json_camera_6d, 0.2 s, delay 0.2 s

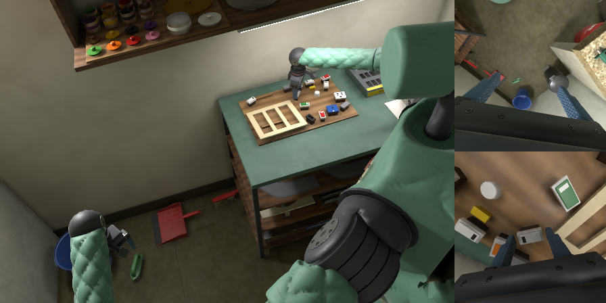R 348 -295 1783, 12 64 76, -39 74 -56, 58. L -331 327 1072, 13 64 76, -64 63 -43, 110. Base. Camera 2076, -12 -64 -76
{"right": {"position": [0.348, -0.295, 1.783], "rotation": [0.914, 0.231, -0.334, -0.389, 0.735, -0.555], "gripper": 0.058}, "left": {"position": [-0.331, 0.327, 1.072], "rotation": [0.755, 0.434, -0.492, -0.644, 0.634, -0.428], "gripper": 0.110}, "base": [0.000, 0.000, 0.000]}

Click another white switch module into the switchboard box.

{"right": {"position": [0.348, -0.295, 1.783], "rotation": [0.914, 0.231, -0.334, -0.389, 0.735, -0.555], "gripper": 0.014}, "left": {"position": [-0.331, 0.327, 1.072], "rotation": [0.755, 0.434, -0.492, -0.644, 0.635, -0.428], "gripper": 0.110}, "base": [0.000, 0.000, 0.000]}
